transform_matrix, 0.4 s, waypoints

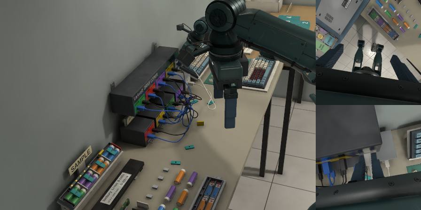R 468 -755 173, 45 -24 -86, -47 -88 0, 15. L 453 103 466, 0 0 -100, 0 -100 0, 110. Base. Camera 602 806 915, -1 -85 -52, -100 6 -7
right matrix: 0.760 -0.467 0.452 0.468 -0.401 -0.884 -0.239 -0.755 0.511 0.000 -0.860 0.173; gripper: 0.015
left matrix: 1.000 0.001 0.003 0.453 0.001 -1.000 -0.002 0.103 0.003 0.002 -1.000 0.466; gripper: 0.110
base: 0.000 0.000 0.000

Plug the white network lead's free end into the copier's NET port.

right matrix: 0.760 -0.467 0.452 0.467 -0.401 -0.884 -0.239 -0.755 0.511 0.000 -0.860 0.174; gripper: 0.000
left matrix: 1.000 0.001 0.001 0.454 0.001 -1.000 0.000 0.102 0.001 0.000 -1.000 0.466
base: 0.000 0.000 0.001
